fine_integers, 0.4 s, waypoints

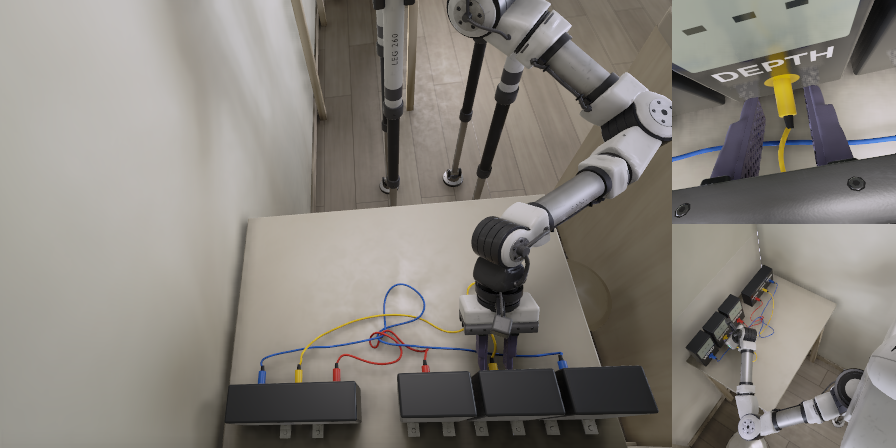R 841 -66 62, 63 -2 -77, -4 -100 0, 30. Base. Camera 949 -243 782, -49 -10 -87, 4 99 -14
84097,-6639,6192,29471,-574,10547,3046,0,0,0

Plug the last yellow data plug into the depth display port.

77528,-6515,14073,30044,-584,8803,5946,-21,5,1
